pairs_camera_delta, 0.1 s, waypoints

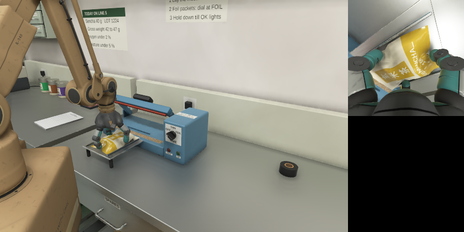R -254 90 939, 2 92 39, -99 -2 10, 99, tips 0 -59 120, 52 30 119, -52 30 119. Camera 501, 0 -93 -36

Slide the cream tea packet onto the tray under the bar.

position x=+1 y=-10 z=-3 rotation rx=+0.3 ry=+0.2 rz=-0.6 grip=-6 thumb thumb_x=+0 thumb_y=+3 thumb_z=+0 index index_x=-5 index_y=-3 index_z=+0 middle middle_x=+5 middle_y=-3 middle_z=+0
